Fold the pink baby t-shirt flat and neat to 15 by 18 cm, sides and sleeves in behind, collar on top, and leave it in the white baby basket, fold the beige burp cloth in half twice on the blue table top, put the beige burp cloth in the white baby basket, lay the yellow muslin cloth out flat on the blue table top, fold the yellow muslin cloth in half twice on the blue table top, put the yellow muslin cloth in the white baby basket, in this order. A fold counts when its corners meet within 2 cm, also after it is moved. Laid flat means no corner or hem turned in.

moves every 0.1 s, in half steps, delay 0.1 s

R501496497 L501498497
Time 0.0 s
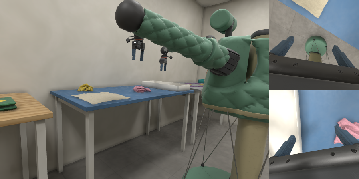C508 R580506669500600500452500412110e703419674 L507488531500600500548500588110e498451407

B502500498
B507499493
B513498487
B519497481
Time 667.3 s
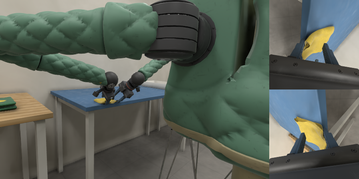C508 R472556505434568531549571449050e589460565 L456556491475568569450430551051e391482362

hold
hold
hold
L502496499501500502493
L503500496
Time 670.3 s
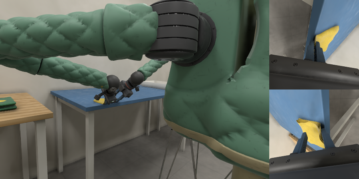C508 R471555506434569530550570449028e588459565 L459559488474566570451429550004e391486362

R505502496500500500494 L500494500
R505502496 L499492503
R506502495500500500494 L497492504
R506502495 L497494504
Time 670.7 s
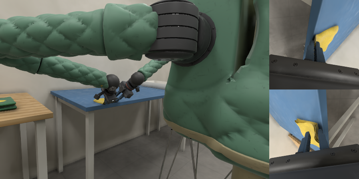C508 R471557506434569530550570449016e588460565 L459559488475567570450429550004e391485361

R505502496501500502494 L499496503
R505502496
R505502496500500500490
R505502496
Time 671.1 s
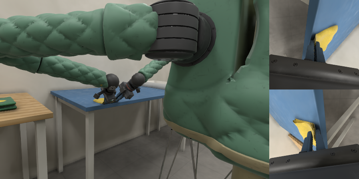C508 R472558505433568531549571449003e588461566 L458558489475567570450429550004e391485362

R505502496
hold
hold
R501498497
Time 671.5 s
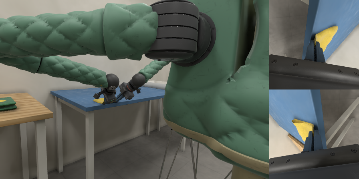C508 R473558504434568531549571449003e588462566 L458558489475567570450429550004e391485362

hold
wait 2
R501490502 L499490503497500499500
R497482504499500498500 L495482504
R494472507498500496500e495470494 L494472507497500499500e501474502
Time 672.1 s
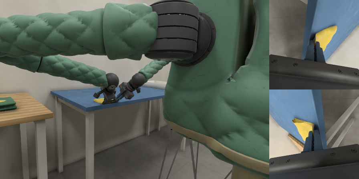C508 R472557505434569530550570449003e589461566 L457557490475568569450430551004e391484362

R489462510496500497500 L491462509496500497500e500466504
R487458510496500495500 L488458512496500495500
R488458512496500495500 L487458515496500495500
R487460515496500495500 L487460515496500495500e503468505
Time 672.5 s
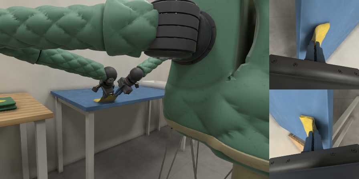C508 R469549507436572528552567447003e590451564 L455549492477571567448433553004e391476362

R484460518496500495500e505466491 L484460517496500495500e500464504
R483460519496500495500e498462492 L483460519496500495500e502466504
R480458518494500496500e496462491 L481458520495500494500e503466507
R479462521493500494500e498468490 L479462521495500494500e503470507
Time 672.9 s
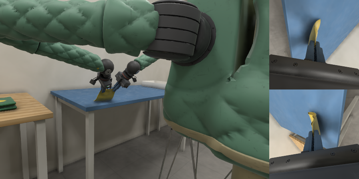C508 R465540512439575525554563444003e591443562 L450540497480574564445437555004e392467362

R478458524495500494500e497466488 L479460521496500495500
R477456522495500494500e495468489 L478456524496500495500
R477454522496500495500e492468488 L478454524495500494500
R478452524496500495500e495470489 L478452524494500496500
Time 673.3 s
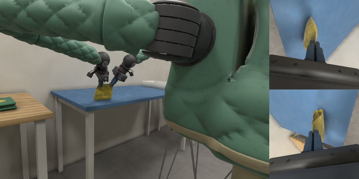C508 R460531517442579522557558442003e592434560 L445531502483577561443442558004e393460363

R479454526496500495500e492472488 L477454522494500496500
R477456526496500495500e490472487 L476454525496500495500
R474456525496500495500 L474454528496500495500
R471458527496500497500 L472458529496500497500
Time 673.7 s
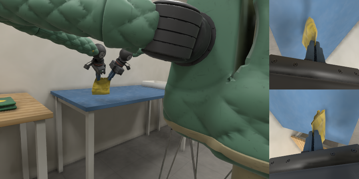C508 R454522523445581519559554440003e592427557 L439522508486580558441446560004e394453364

R469460533497500499500 L471462532
R463460540497500499500 L463460538499500498500
R459460544499500498500e471496494 L459460544498500496500e507490530
R455462546499500498500e465496492 L456460547e508490536
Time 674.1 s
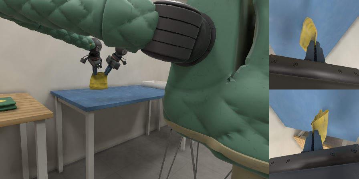C508 R446514532446583518560552439003e590424555 L431514517488581557440448561004e395450368

R455462546497500499500e464504495 L455462546e507496539
R459466544 L458466542497500499500e507500539
R464472537499500498500 L464472537e506502537
R474478528 L474478528
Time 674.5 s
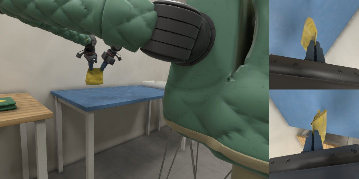C508 R435506542448584516561550438003e585424554 L420507527489582555440450562004e397447374

R484484517 L484484517
R494490505 L494490507
R500494500
hold
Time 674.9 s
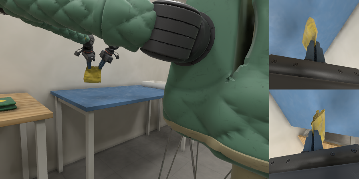C508 R434505544448584516561550438003e584424554 L419505529488582556440450562004e397447375

hold
hold
B500498500
B501495500
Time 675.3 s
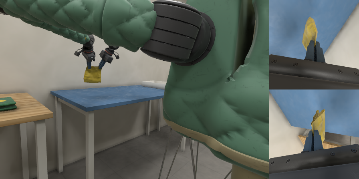C508 R434505544448584516561550438003e584424554 L419506529489582556440450562004e397447375

B502492500
B503488500
B505483500
B506479501
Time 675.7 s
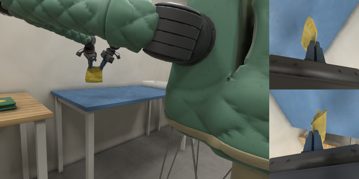C508 R436505549448584517561550438003e587424559 L422505533489582556440450562004e400447380

B507475501
B507471500
B508468500
B509465501
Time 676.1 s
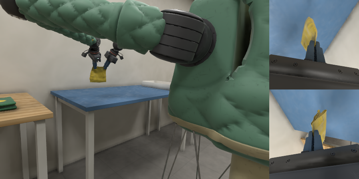C508 R444505561448584516561550438003e593424570 L429505546488582556440450562004e406447391

L502496499 B511460500
B511457500
B512455501
B513452501
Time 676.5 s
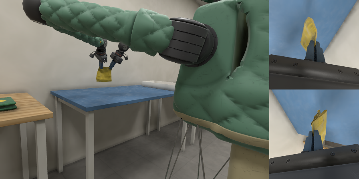C508 R452505576448584516561550439003e602424586 L437506561488582556439450562004e416447407

B513449500
B514447500
B515444501
B515442501
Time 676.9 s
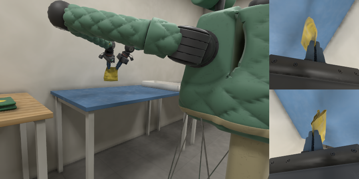C508 R464505596448584516561550439003e614424607 L449505581488582556439450561004e428447428

B515440500
B516438500
B517438501
B517436501
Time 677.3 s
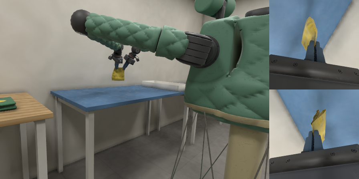C508 R478505620448584516561550439003e627424632 L463505605488582556439450561004e442447451

B517434501
B518433501
B518433501
B518431500
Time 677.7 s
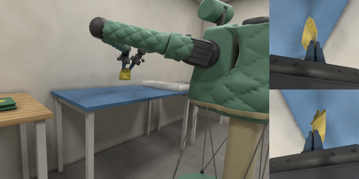C508 R494505650448584516561550439003e642424658 L479505634488582556439450561004e457447477

B517432501
B517432501
B518433501
B518432501
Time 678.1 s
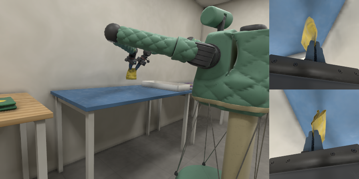C508 R509505676447584516562550439003e657424685 L495505661487582555439450561004e473447504

B517435500
B517434500
B517434501
B517438501
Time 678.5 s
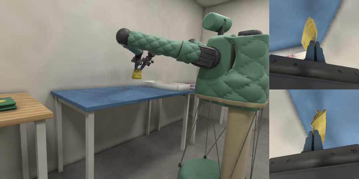C508 R522505699447584515562550439003e671424711 L507505683487582555439450561004e488447529

B516439501
B515442501
B515444500
B514446500
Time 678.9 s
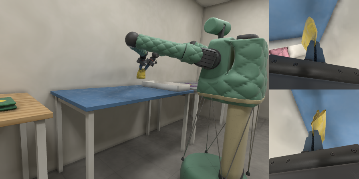C508 R535505722447584515562550439003e684424735 L520505707487582555439450561004e501447552

B514447501
B513450501
B512454501
B511458500
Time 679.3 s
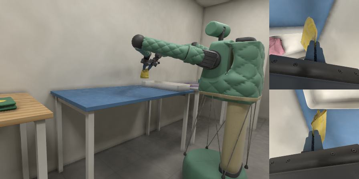C508 R546506742447584515562550439003e695424755 L531506727487582555438450561004e512447572

B511460500
B510464501
B509466501
B507470500
